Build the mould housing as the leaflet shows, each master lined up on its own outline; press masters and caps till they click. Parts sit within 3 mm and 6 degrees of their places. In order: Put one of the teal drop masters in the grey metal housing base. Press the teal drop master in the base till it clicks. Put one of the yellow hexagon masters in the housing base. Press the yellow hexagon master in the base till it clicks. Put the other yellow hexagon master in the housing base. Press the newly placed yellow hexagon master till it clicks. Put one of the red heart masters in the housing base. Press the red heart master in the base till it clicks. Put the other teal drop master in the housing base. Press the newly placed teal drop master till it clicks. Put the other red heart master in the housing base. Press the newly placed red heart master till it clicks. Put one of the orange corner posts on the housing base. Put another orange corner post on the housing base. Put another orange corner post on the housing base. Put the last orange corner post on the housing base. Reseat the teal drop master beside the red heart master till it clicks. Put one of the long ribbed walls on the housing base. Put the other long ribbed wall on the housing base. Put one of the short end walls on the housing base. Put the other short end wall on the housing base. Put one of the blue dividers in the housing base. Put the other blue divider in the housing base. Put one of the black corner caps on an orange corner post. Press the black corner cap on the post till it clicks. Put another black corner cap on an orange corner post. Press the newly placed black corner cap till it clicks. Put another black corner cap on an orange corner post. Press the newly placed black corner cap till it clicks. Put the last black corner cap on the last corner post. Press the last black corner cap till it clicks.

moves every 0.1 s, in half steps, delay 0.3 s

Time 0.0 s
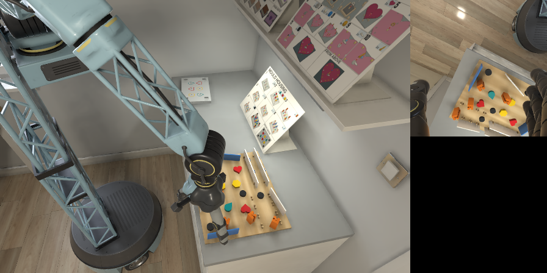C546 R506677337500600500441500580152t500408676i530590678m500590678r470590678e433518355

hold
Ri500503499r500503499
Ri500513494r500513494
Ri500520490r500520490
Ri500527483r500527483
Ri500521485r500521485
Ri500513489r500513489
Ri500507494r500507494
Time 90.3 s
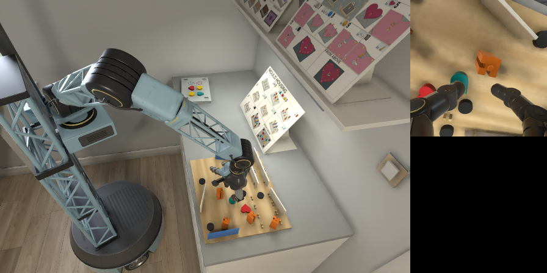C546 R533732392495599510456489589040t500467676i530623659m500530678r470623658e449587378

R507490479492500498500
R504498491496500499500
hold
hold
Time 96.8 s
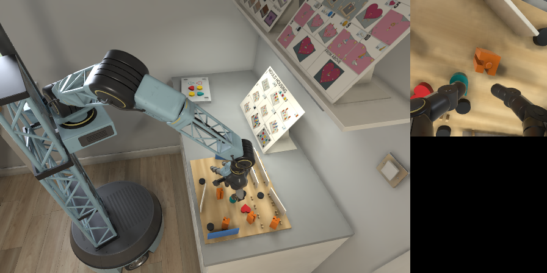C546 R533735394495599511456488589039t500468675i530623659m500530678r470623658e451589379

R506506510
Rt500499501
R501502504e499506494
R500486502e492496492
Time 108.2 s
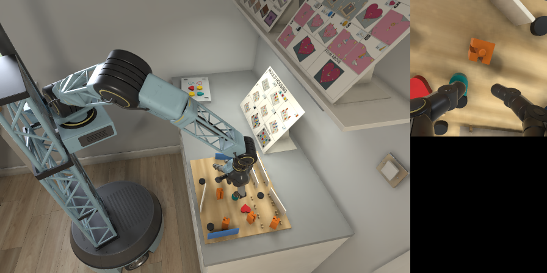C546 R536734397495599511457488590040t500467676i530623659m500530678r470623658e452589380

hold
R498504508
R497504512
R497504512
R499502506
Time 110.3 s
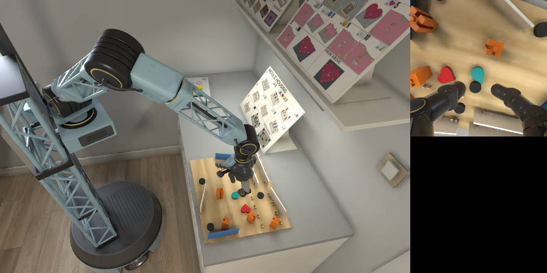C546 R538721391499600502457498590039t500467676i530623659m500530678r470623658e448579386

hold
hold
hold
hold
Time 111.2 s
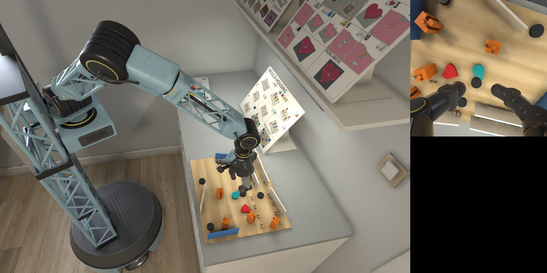C546 R538715391500600500457500590039t500467676i530623659m500530678r470623658e446575388

hold
Rt500480494m500520495
hold
Rm500503499
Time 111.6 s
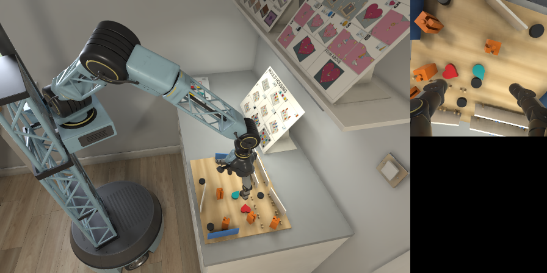C546 R538715391500600500457500590103t500435682i530623659m500562684r470623658e446575388

Rt500499499m500499500
R500496502500504498500t500503499m500495500
R500492502500508498500t500507500m500492500
R500494500501512496500t500509499m500490499
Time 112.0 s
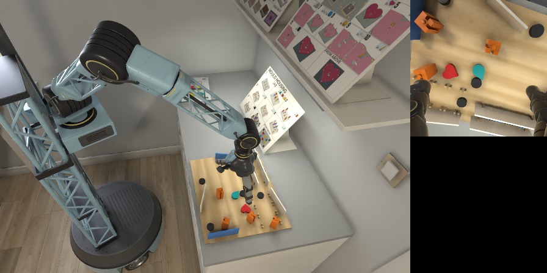C546 R538715391500600500457500590152t500410677i530623659m500589678r470623658e446575388

R500502500503514497500t500510499m500490499
R500514500503516497500t500509500m500490500
R500522500501516496500t500508500m500490500
R500528500501514496500t500507500m500490500
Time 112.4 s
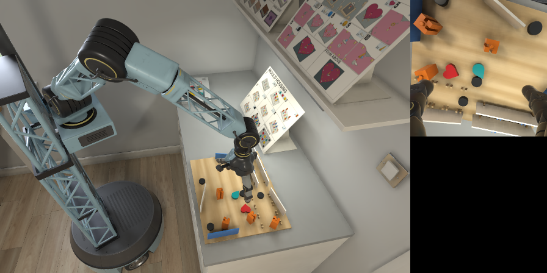C546 R538714391501600500460500592145t500414676i530623659m500583679r470623658e446574388

R500530502501510496500t500506500m500489500
R500530500500508498500t500507500m500489500
R500530500t500507500m500489500
R500528500500502498500t500508500m500489500
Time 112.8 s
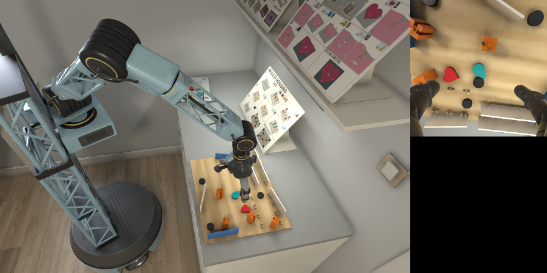C546 R539718391504600501471500596118t500426676i530623659m500568678r470623658e446575389

R498526500t500509500m500489500
R498516500t500509499m500488494
Rt500509499m500488489
Rt500509500m500489486
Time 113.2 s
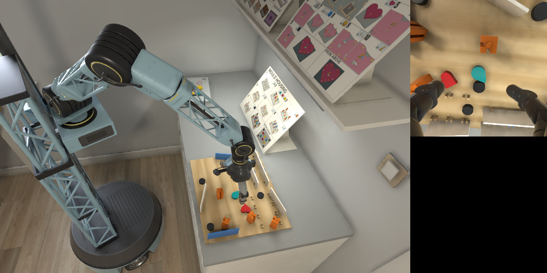C546 R539724392505600501475500597097t500434676i530623659m500554678r470623658e449578388

Rt500509500m500491488
Rt500510497m500497493
Rt500511492m500497497
Rt500511487m500497499
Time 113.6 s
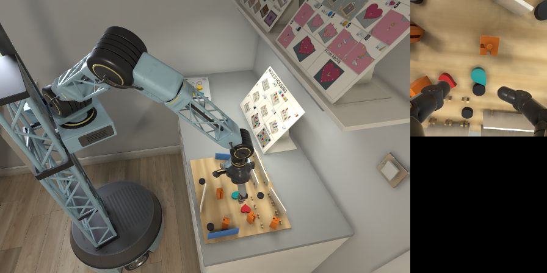C546 R539726392505600501475500597071t500444676i530623659m500538667r470623658e449579388

Rt500510485
Rt500509489
Rt500502501i500501499m500498499r500500499
Rt500496504i500502498m500499500r500502498
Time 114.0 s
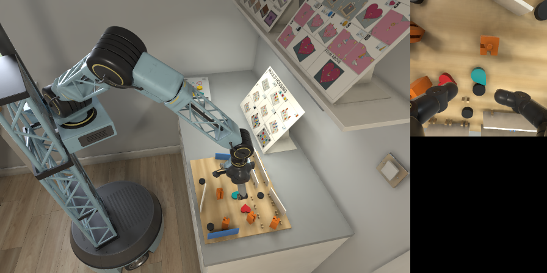C546 R539726391505600501475500597051t500457669i530623659m500532660r470623658e449579388

Rt500499499m500501500r500502498
Rt500503496m500501500
Rt500501498m500499500
Ri500501499r500502498
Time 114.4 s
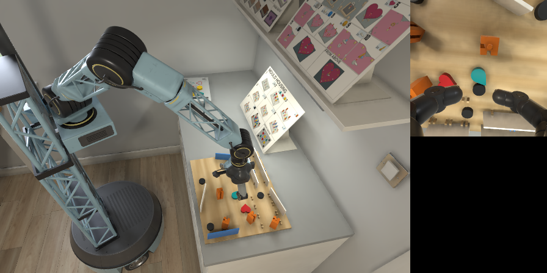C546 R539726391505600501475500597043t500463662i530622659m500530660r470621660e449579388

Rt500500499i500503497m500500501r500503497
Rt500499500i500503497m500501500
Rt500500499i500502498m500499499r500503498
Ri500503497m500501500r500504496
Rt500499500m500501500
Rt500500501i500503498m500499500r500499500
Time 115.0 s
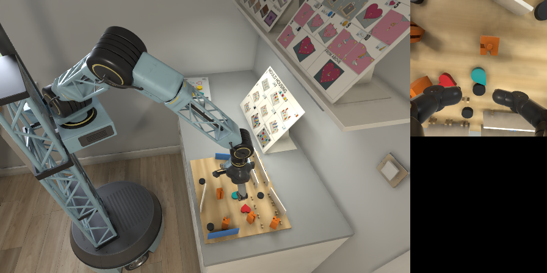C546 R539726391505600501475500597043t500464658i530621660m500530660r470620661e449579388

R500506502i500501499r500496503
R500518502500502500500r500496504e508512494
R500540502t500501500i500498502e516524493
R500560500t500501499i500496503r500497503e524536493
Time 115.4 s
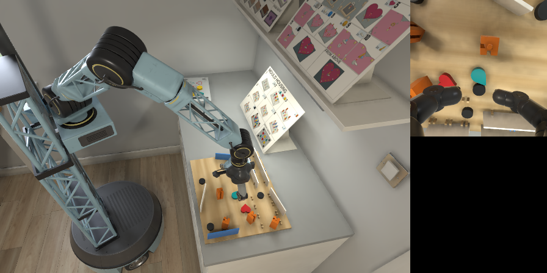C546 R539726391505600501475500597043t500464658i530622660m500530660r470622659e449579388

R500566502i500497502r500498502e528540496
R500560500t500500499i500499501r500499500e525536498
R500544502i500499501r500501499e519526498
R500528502
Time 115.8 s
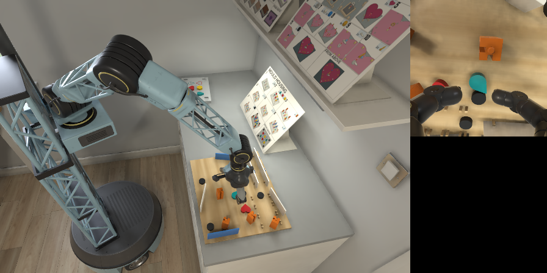C546 R539736392505600502476500597041t500464658i530619662m500529660r470619662e452583387

R498514500i500500499
Ri500499500
Ri500497502
hold
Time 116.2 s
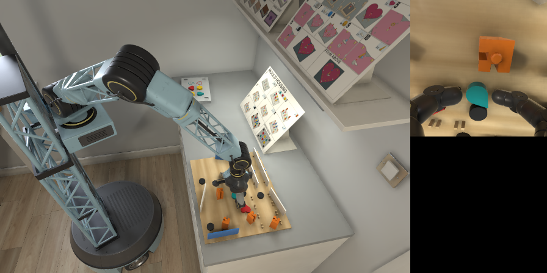C546 R539743392505600502476499597041t500464658i530619662m500529660r470616664e456589386

hold
R500504500t500501500m500497499
Rt500503499i500493505m500494498r500500499
Ri500492506m500494498r500497502
Rt500505499m500494498r500495504
Rt500505499i500492506m500495499r500495504
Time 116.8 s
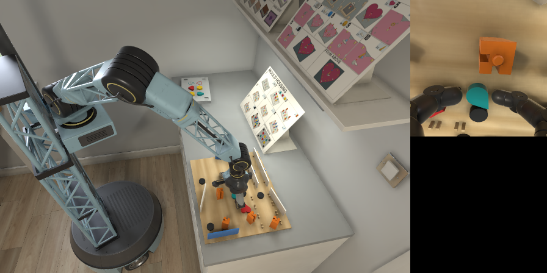C546 R539744392505600503476499597041t500464657i530620661m500529659r470617664e456590385

Rm500496500r500495504
Rt500504500i500492506m500496500r500494504
Rt500504500m500496500
R500498498
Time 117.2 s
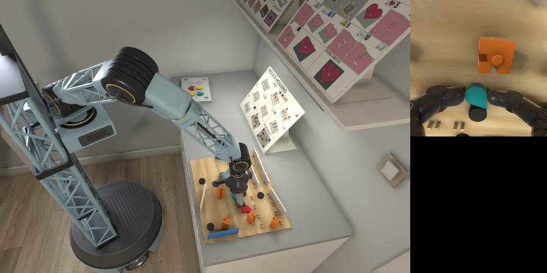C546 R539744392505600503476498597031t500468657i530618662m500522657r470614666e456590385

R500490498i500492506r500494504
R497474503i500492505m500497499
R495454511496502499500i500492505r500497501
R490440535496504499500t500502499i500495503r500500499
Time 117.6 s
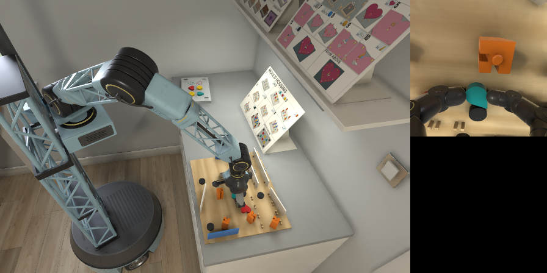C546 R539743392505600504476498597027t500470657i530616664m500521659r470612667e456590384

R484436562498506500500i500497502m500498499r500500499
R477440593500510502500i500499500r500499500
R469448612502512502500t500502500i500501499r500500501
R465460625502512500500i500503498m500497499r500501500
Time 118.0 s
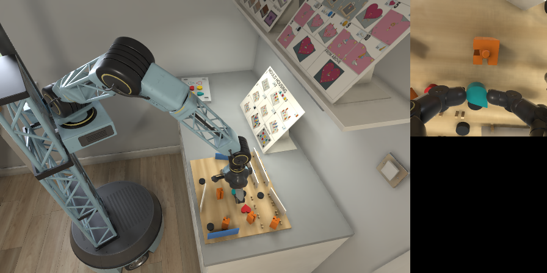C546 R538735394506600502477500597027t500470658i530607670m500521659r470607670e453583388

R464470631502514500500r500502499
R464480633502514500500i500502499
R462486633502514502500i500502499
R462492633502514502500r500501499
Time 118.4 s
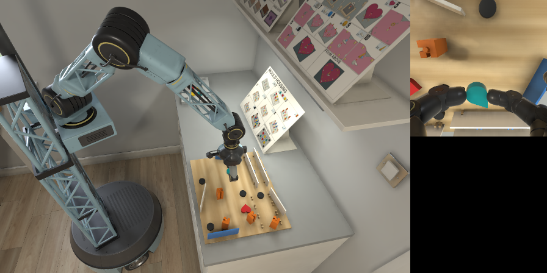C546 R532725415506600501485499599028t500471658i530607670m500522659r470608670e450570402

R464496633502514500500
R464500633502514500500
R464500633502512500500e500488582
R462500633502512500500e499490584
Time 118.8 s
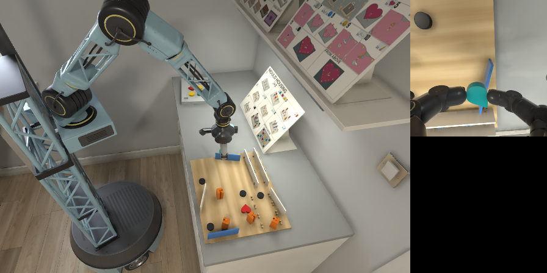C546 R524722442506600501495499600028t500471658i530609668m500522659r470609669e450563420

R462500633502512500500e497492585
R462498633502514500500e496492589
R464498633502514500500e494496589
R464498633502514500500e492498588
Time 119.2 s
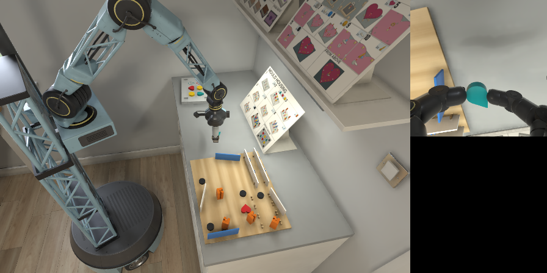C546 R516722469506600502505498600028t500471658i530610668m500522659r470609668e450560437

R463500635502512500500e490502588
R461500635502514500500e488504590
R462500633500514500500e486508589
R462500633500514498500e482510586
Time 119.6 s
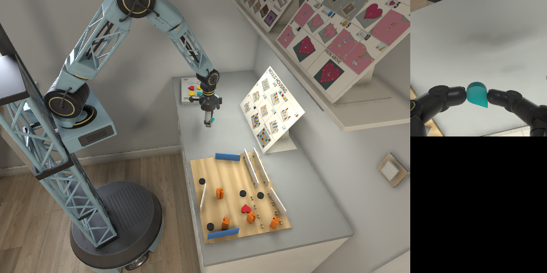C546 R508722496506600502515497599028t500471658i530610668m500522659r470609668e448558456

R464500633502512498500e481512586
R462498633502512498500e481514584
R462500633502514500500
R462500633502514500500
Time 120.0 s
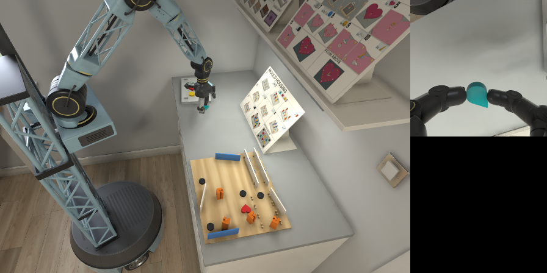C546 R500722523506600501525497597028t500471658i530610668m500522659r470609668e445560474

R464500633502514498500
R462502633502514498500
R462504633502514498500
R464510633502512498500
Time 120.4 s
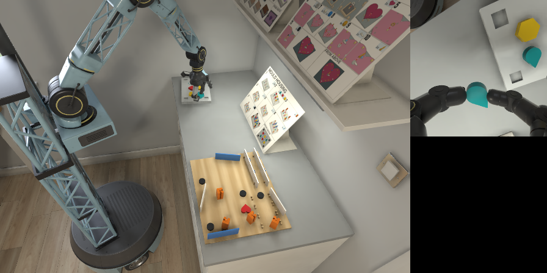C546 R493722550506600502534496594028t500471658i530610668m500522659r470609668e441563491

R462514633502512498500
R460522630502514498500
R463528627502514498500
R468536612502512498500
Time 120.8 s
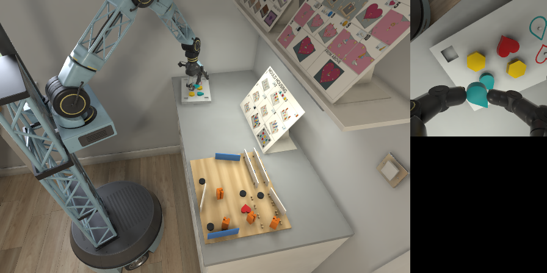C546 R485723577507600502543495590028t500471658i530610668m500522659r470609668e436570508

R475542591502508498500
R484544560
R491540531502502498500
R498528510
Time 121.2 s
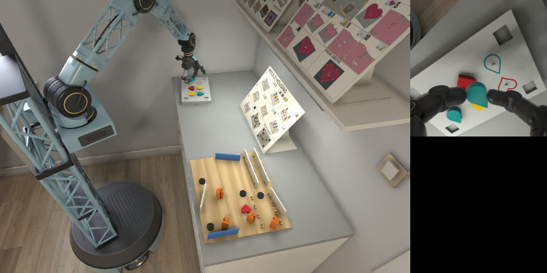C546 R478727599507600502551495586028t500471658i530610668m500522659r470609668e431581525

hold
hold
R500498498500500500500
hold
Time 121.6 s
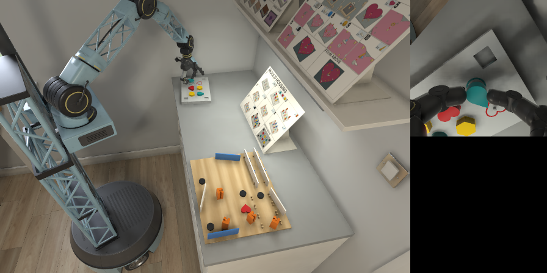C546 R475736610508600502554494584028t500471658i530610668m500522659r470609668e430589532

hold
R502504498502504500500
R505508497502508498500t500501500i500502499m500498499r500502499
R505510497i500502498r500503498
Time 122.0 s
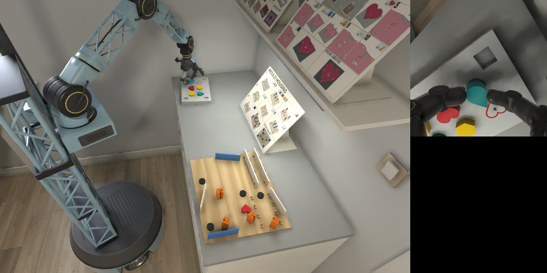C546 R475737610508600502554494584028t500471658i530610668m500522659r470609668e430589532

R500506500i500503498r500503498
R500504500r500503498
R500504500i500503498
R500506500m500499500r500502499
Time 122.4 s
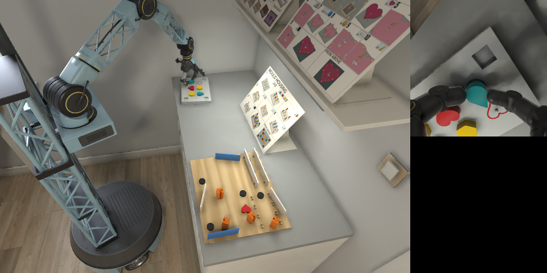C546 R475738610509600503557493582028t500470658i530611667m500522659r470611667e430590533

R500506500i500502499r500502499
R502506498
Ri500501499r500501499
Rr500502498
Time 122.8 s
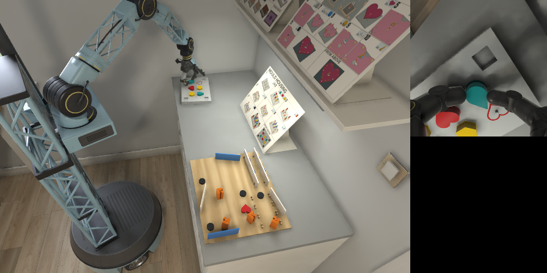C546 R475739610509600503557493582028t500470658i530614665m500522659r470615665e430590533

Rr500501499
hold
R502494500500500502500
R502478500498498502500
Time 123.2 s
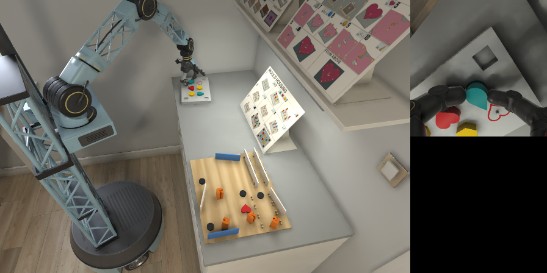C546 R475739610509600503557493582028t500470658i530615664m500522659r470616664e430591533

R502472502489496502500
R497476503477490503500
R497494503474490504500
R500512502483494502500
